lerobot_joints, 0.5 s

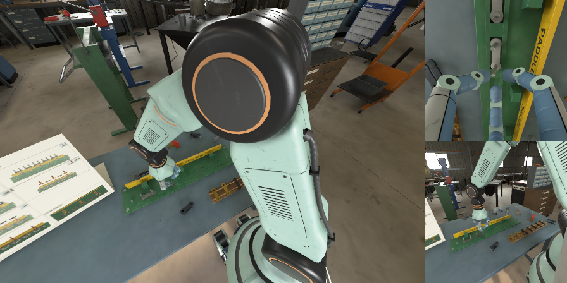R joints -32 17 117 -8 38 66, 344 223 70, 1 0 -100, 88 -48 0, 20, tips 0 -18 146, 16 9 146, -15 9 146. Torso joints 261. Base. Head -28 52. Camera 40 175 643, 54 -29 -79, -47 -88 0
{"j1.pos": -32.0, "j2.pos": 17.2, "j3.pos": 117.2, "j4.pos": -7.6, "j5.pos": 38.2, "j6.pos": 66.2, "grip.pos": 14, "thumb_x.pos": 0.0, "thumb_y.pos": -17.9, "thumb_z.pos": 146.0, "index_x.pos": 16.1, "index_y.pos": 9.1, "index_z.pos": 146.2, "middle_x.pos": -15.5, "middle_y.pos": 9.1, "middle_z.pos": 146.3, "t1.pos": 260.9, "forward.pos": 0.0, "left.pos": 0.0, "turn_left.pos": 0.0, "pan.pos": -28.0, "tilt.pos": 52.0}

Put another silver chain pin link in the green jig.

{"j1.pos": -31.6, "j2.pos": 21.0, "j3.pos": 118.1, "j4.pos": -8.3, "j5.pos": 33.5, "j6.pos": 67.1, "grip.pos": 15, "thumb_x.pos": 0.0, "thumb_y.pos": -17.4, "thumb_z.pos": 146.1, "index_x.pos": 16.6, "index_y.pos": 9.5, "index_z.pos": 146.9, "middle_x.pos": -15.7, "middle_y.pos": 9.1, "middle_z.pos": 146.4, "t1.pos": 260.9, "forward.pos": 0.1, "left.pos": 0.0, "turn_left.pos": 0.0, "pan.pos": -28.0, "tilt.pos": 52.0}
